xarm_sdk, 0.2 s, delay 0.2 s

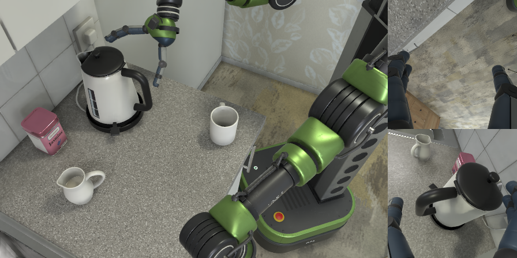R 657 -97 222, 80 26 -54, 52 -74 43, 126, tips 0 -87 138, 12 86 139, -12 86 139. L 587 456 63, 13 5 -99, -99 -8 -13, 126, tips 0 75 145, 12 -74 147, -12 -74 147. Camera 710 641 885, -18 -57 -80, -96 29 0
right.set_servo_cartesian([657.1, -97.0, 222.3, 141.6, -46.8, 65.4])
right.set_gripper_position(850)
right.move_thumb(0.0, -87.3, 137.8)
right.move_index(11.5, 85.7, 138.8)
right.move_middle(-11.5, 85.9, 139.1)
left.set_servo_cartesian([586.8, 456.4, 63.3, -172.3, 2.1, -85.1])
left.set_gripper_position(850)
left.move_thumb(0.0, 75.2, 145.4)
left.move_index(11.5, -74.1, 146.5)
left.move_middle(-11.5, -74.1, 146.5)

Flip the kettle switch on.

right.set_servo_cartesian([717.0, -43.0, 202.1, 124.5, -22.7, 71.8])
right.move_thumb(0.0, -87.0, 137.9)
right.move_index(11.5, 85.6, 138.9)
right.move_middle(-11.5, 85.7, 138.9)
left.set_servo_cartesian([587.5, 456.3, 63.0, -172.3, 2.1, -85.1])
